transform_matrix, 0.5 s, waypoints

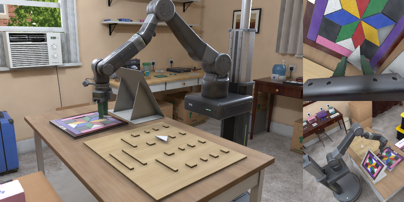R 659 -162 68, 0 0 -100, -79 -61 0, 36. Base. Camera 1174 888 428, -59 -77 -25, -80 60 0
matrix: 0.609 -0.793 -0.002 0.659 -0.793 -0.609 0.003 -0.162 -0.004 -0.001 -1.000 0.068; gripper: 0.036
base: 0.000 0.000 0.000

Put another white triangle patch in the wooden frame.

matrix: 0.295 -0.956 -0.003 0.633 -0.956 -0.295 0.003 -0.230 -0.003 0.002 -1.000 0.057; gripper: 0.032
